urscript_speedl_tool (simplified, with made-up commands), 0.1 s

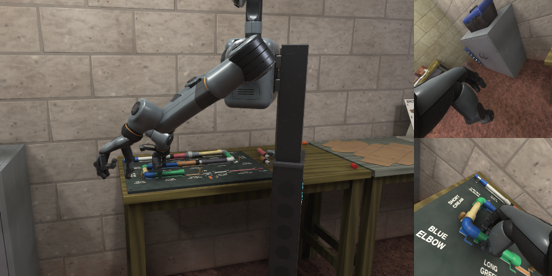R -219 515 1494, 0 100 1, -25 -1 97, 12, tips 11 30 122, 25 58 124, 6 59 125, -13 42 57. L -278 356 1030, -1 100 -1, 99 0 -15, 56, tips 16 -11 123, 27 -83 124, 6 -83 124, -13 -40 67. Base. Camera 543, 0 23 97, 100 0 0

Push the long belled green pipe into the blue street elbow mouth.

right: speedl(in_tool([-0.098, 0.003, -0.001, 0.00, 0.00, -0.35]), a=5)
right: rq_move(254)
right: set_thumb([0.000, 0.000, 0.000])
right: set_index([0.000, 0.000, 0.000])
right: set_middle([0.000, 0.000, 0.000])
right: set_ring([0.000, 0.000, 0.000])
left: speedl(in_tool([0.000, 0.000, 0.000, 0.00, 0.00, 0.00]), a=5)
left: rq_move(105)
left: set_thumb([0.000, 0.000, 0.000])
left: set_index([0.000, 0.000, 0.000])
left: set_middle([0.000, 0.000, 0.000])
left: set_ring([0.000, 0.000, 0.000])
set_base([0.002, 0.000, 0.02])
